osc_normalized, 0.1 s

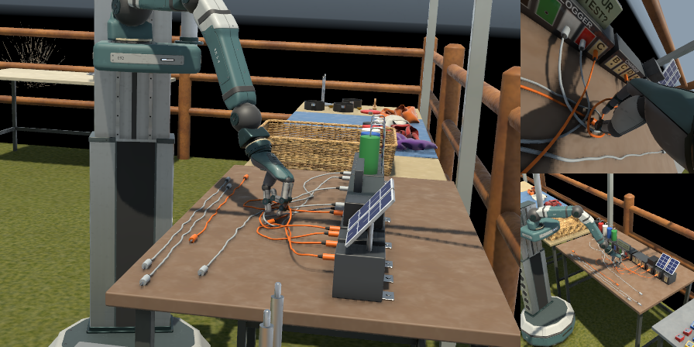R 613 363 38, 11 -11 -99, 72 70 0, 8, tips 15 30 125, 15 63 126, 6 43 75. Base. Camera 2352 84 498, -97 13 -21, 13 99 4

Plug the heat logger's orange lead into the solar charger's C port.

[-0.005, -0.001, -0.021, 0.000, 0.000, 0.000, 0.82, 0.000, 0.000, 0.000, 0.000, 0.000, 0.000, 0.000, 0.000, 0.000, 0.000, 0.000, 0.000]
